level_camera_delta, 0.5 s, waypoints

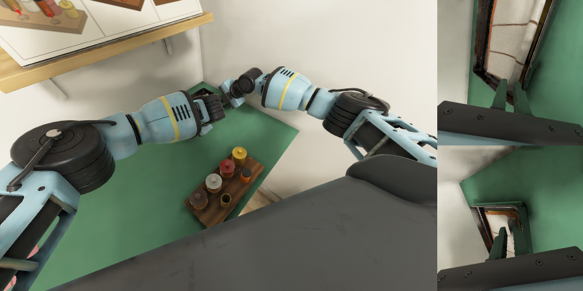R 7 443 571, -51 76 41, 58 65 -49, 13. L -127 440 415, -51 76 41, 58 65 -48, 13. Base. Head -19 54. Camera 483, 0 81 58, 100 0 0

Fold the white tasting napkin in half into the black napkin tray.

R507479493500500500501 L508479494500500500501 B500500500
